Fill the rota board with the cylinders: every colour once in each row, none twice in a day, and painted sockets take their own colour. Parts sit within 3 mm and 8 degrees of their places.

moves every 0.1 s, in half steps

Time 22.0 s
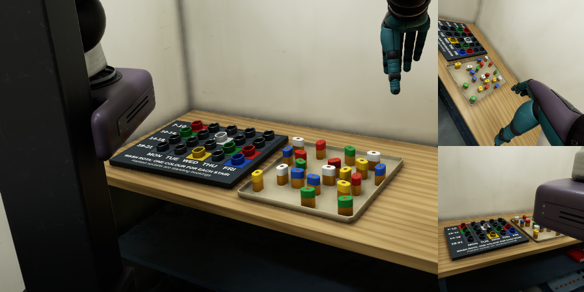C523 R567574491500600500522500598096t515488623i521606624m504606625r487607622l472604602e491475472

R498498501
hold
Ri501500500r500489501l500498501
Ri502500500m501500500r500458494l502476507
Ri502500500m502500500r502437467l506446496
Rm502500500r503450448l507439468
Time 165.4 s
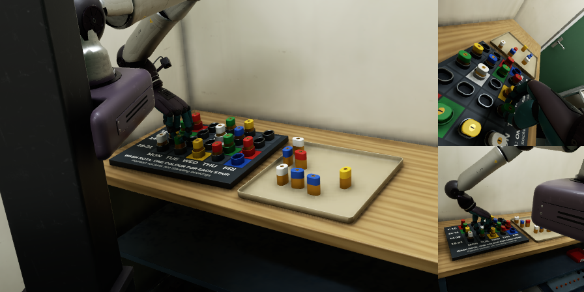C523 R461638607500600500583500444015t515532624i524561625m507562625r490543556l478542551e482533567

hold
Ri499495499
Rt502515496i499494499m500494498
Rt502517495i499493498m500493497
Rt501513496i499494498m500494498
R501502497t500504499i500498499m500498499
R501500497t500499500i500501500m500501500
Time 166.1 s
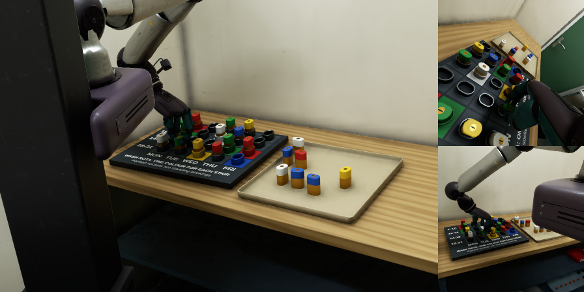C523 R462639607500600500583500444016t515531624i524561625m506562625r490543556l478542551e481534567

R501496497t500497500i500504500m500503500
R501490497t500496500i500505500m500505500
R501472497
R506456494500498500500r500499501l500499501
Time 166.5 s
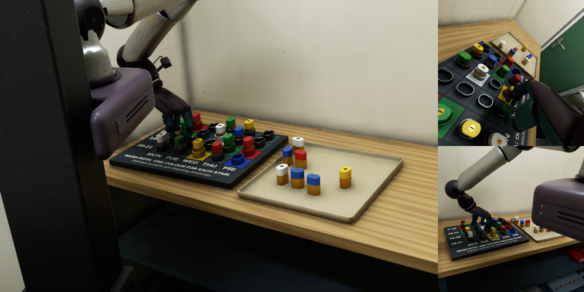C523 R462636607500600500583500444024t514527624i524566625m506567625r490543556l478542551e482533566

R525446487500488500500t500499500i500502500r500499502
R546446478500476500500t501499500m500501500r500498506l500499504e539450464
R565458471500466500500r500499504
R574474468500458500500l501499506
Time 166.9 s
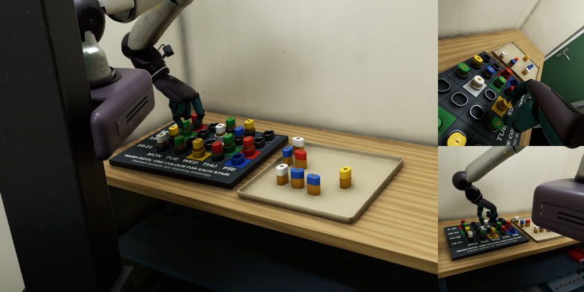C523 R470628603500600500590500457027t515526624i524568625m506568625r490541561l478540555e488524561

R579486464500456500500t500499500r501498503
R579494464500456500500r501498503l501499504
R579496464500456500500r500499503
R579498464500456500500m500501500e543466437
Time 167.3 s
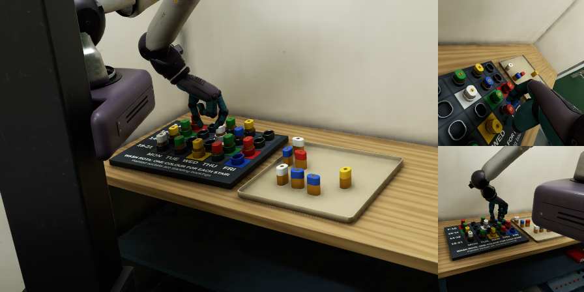C523 R482627599500600500598500479027t515525624i524568625m506568625r490539564l479539559e496516551

R578498463500454500500r500501501e541468434
R578498463502454499500r500501501e541468429
R578498463502454499500r500501501
R579498464500456500500
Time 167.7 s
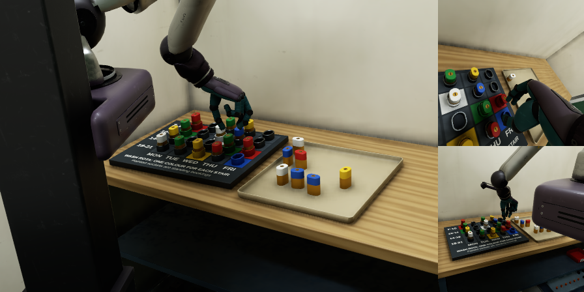C523 R498627592500600500599500511028t515525624i524568625m506569625r490540565l479539559e503510539

R579500464500456500500r500500501
R579500464500456500500
R579498464502456499500e525476423
R579498464502456499500e524480421
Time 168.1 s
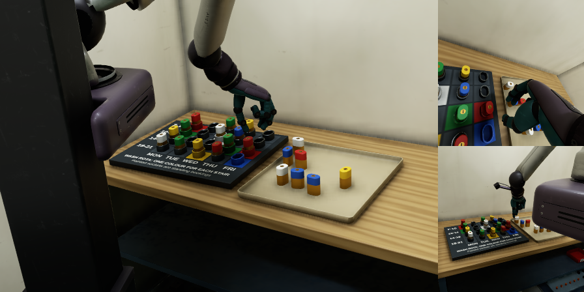C523 R512627586500600500593500537028t515525624i524568625m506569625r490540566l479539559e507505527

R579498464500456500500e522484422
R579498464500456500500
R578500463500456500500
R576504464502456499500
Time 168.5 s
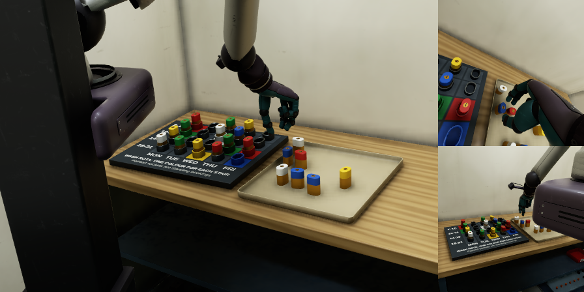C523 R526627580500600499580500560028t515525624i524568625m506569625r490540566l479539559e511502514

R570514465502464499500
R562524471500476500500
R543532478500488500500
R523534488
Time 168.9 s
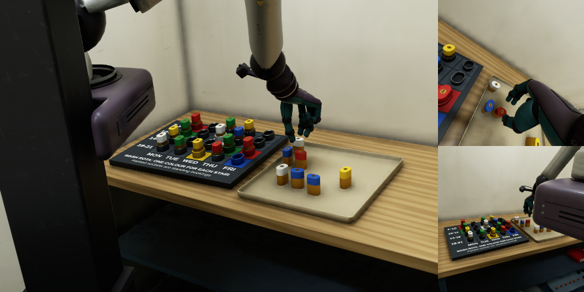C523 R536632576500600499570501571028t515525624i524568625m506569625r490540566l479539559e514505507

R508530495
R501520497
R499510498
hold
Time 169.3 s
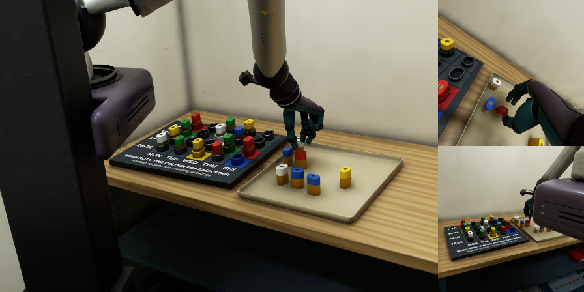C523 R537635575500600500570500571028t515525624i524568625m506569625r490540566l479539559e515510506

hold
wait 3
R494498499e502504492
hold
hold
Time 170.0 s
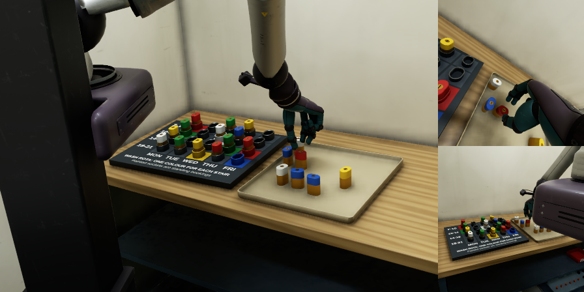C523 R537636575500600500571500571028t515525624i524568625m506569625r490540566l479539559e516510505

hold
hold
R497510499
R496522498
R496530498
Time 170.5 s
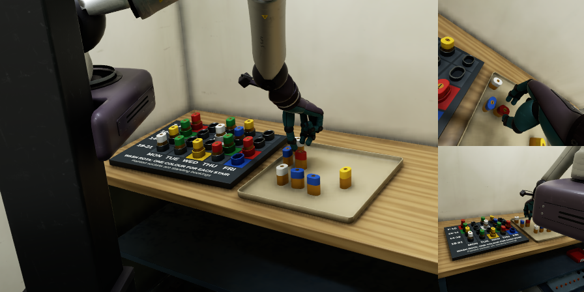C523 R537637575500600500570500571028t515525624i524568625m506569625r490540566l479539559e516512505

R496530498
R499526498
R497520499
R499512498
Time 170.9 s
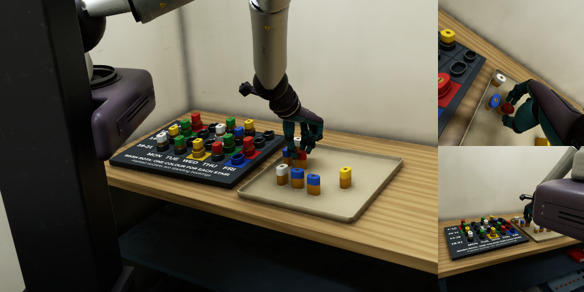C523 R536642575500600500570500571028t515525624i524568625m506569625r490540566l479539559e518517505

hold
hold
hold
Rt500504500i500496500m500496500
hold
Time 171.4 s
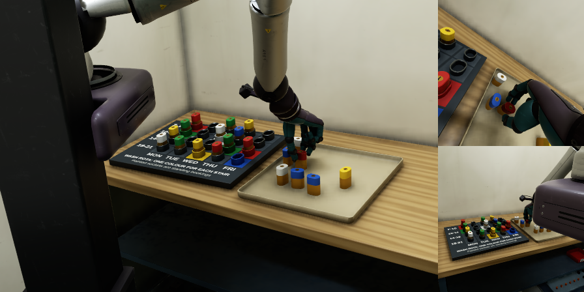C523 R537643575500600500570500571026t515526624i524567625m506568625r490540566l479539559e518518505

Rt500504500
Rt500504500i500496500m500496500
hold
Rt500503500i500497500m500496500
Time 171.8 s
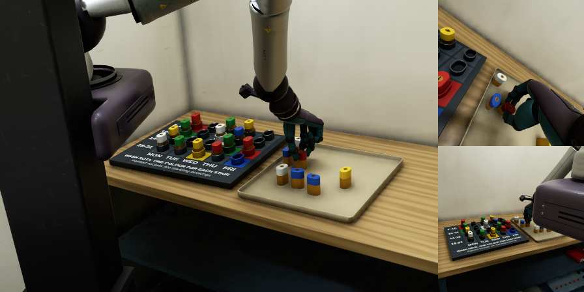C523 R537643575500600500570500571017t515530624i524563625m506563625r490540566l479539559e518518505

Rt500506498i499498499m500499499r500500499
Rt501514496i499495498m500496498r500500497l500500498
R496494498t502519493i498492497m500493496l501500497
R497476499m499492497r500500497
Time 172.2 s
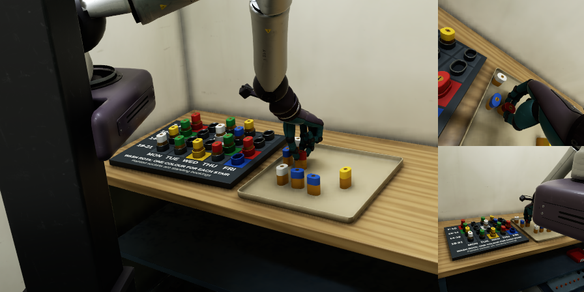C523 R536643575500600500570500571015t515533624i524562625m507563624r490540564l479539558e518518505

R497452499t502518494i498490497m499490497r500500497l501501497
R493424504500504500500r500500497
R485408510500510500500m500491496r500500497l500500498e467412519
R468414525500522500500r500500497l500500498
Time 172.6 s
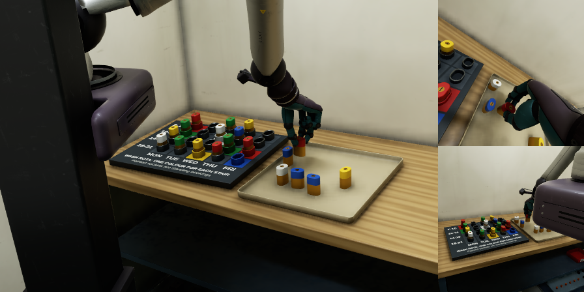C523 R536632576500600500572500569014t515533624i523562625m506562625r491540560l479540555e514507506

R452434540500534500500
R439460553500542500500t501517494i499491497m500493497r500501498l500501498
R433476559500546500500
R430488558500546500500e474504583
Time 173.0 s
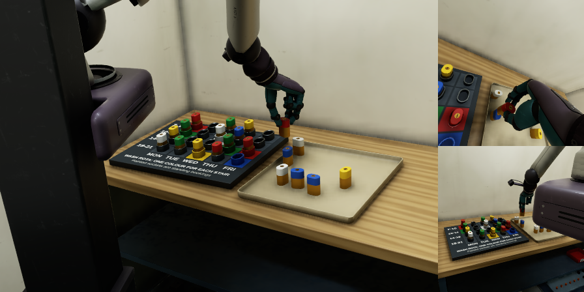C523 R527623585500600500586500551014t515533624i523562625m506562625r491540558l479540552e508499518

R430492558500546500500t501516495r499501499l500501499e476514581
R431496555500546500500e474524583
R430496558500546500500e471526582
R431496560500546500500i499492498r500501499
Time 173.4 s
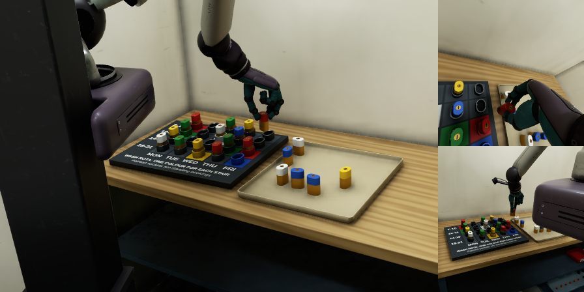C523 R515623595500600501597500525014t515533624i524562625m506562625r490541557l478541551e503502532

R431496560500546500500
R431496560500546500500r500502499
R430498558498546501500t501515495
R429496559500546500500
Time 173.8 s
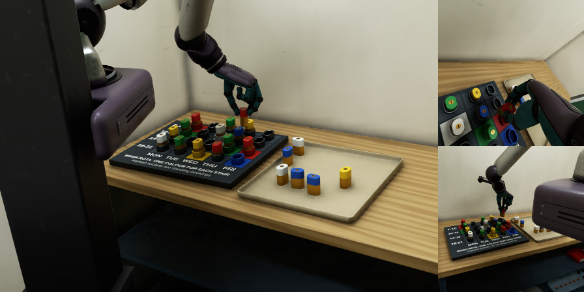C523 R503622606500600500600500497014t515533624i524562625m506562625r490543556l478542551e497507546

R430496558500546500500
R431496560500546500500t501514495
R433496559500546500500t501514496i499493498
R431498560500544500500
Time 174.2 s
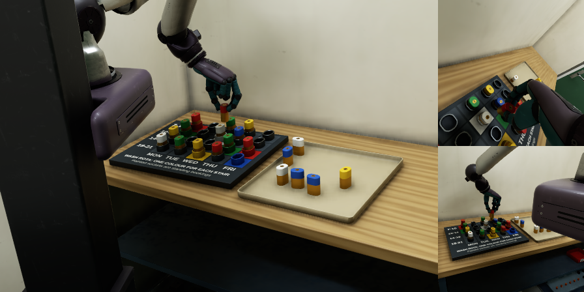C523 R493622615500600500596500473014t515532624i524562625m506562625r490543556l478542551e488515558

R432500557500542500500
R435504555500536500500
R441510549500528500500
R455520538t501513496m499494498
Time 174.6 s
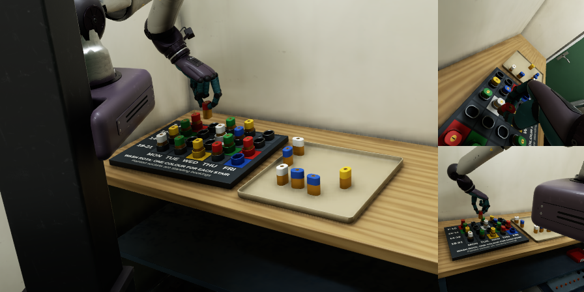C523 R480623626500600500586500449015t515532624i524562625m506562625r490543556l478542551e478523568

R472528523
R489526509i499494498
R497520502t501512496
hold
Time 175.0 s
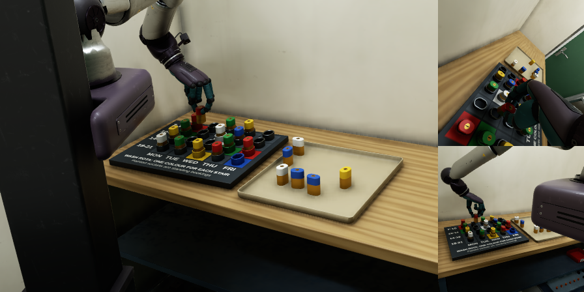C523 R476628630500600500584500446015t515532624i524562625m506562625r490543556l478542551e473529571

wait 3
Rt501513496i499493498
hold
R502498496
hold
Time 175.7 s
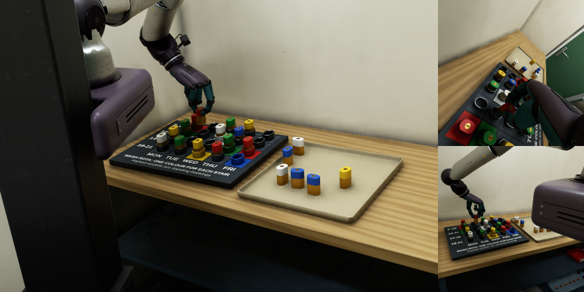C523 R476628630500600500584500447015t515532624i524562625m506562625r490543556l478542551e473529571

hold
hold
R501510497500502500500
R501522497500504500500
